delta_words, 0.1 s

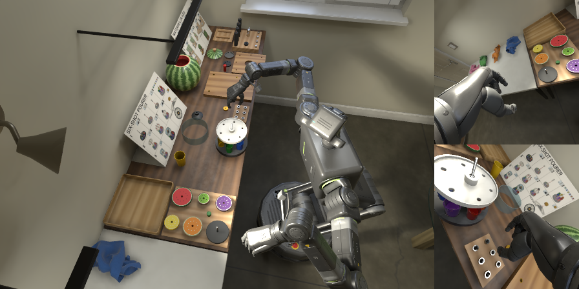R 62 1193 1054, 0 100 0, -93 0 -37, 27, tips 15 18 124, 15 76 125, 7 43 74, -10 40 66, -21 39 60. L 101 995 261, 0 100 0, 99 0 12, 33, tips 15 -13 125, 15 -80 126, 6 -43 74, -10 -41 66, -22 -39 59. Base. Camera 1314, -2 83 55, 100 3 0

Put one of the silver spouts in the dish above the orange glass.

R right 6 down 11 away 15 close 7t500507499i501493499m500500499r500500500l500500499 L right 0 open 1t500500500i500501500m500500500r500500499l500500500
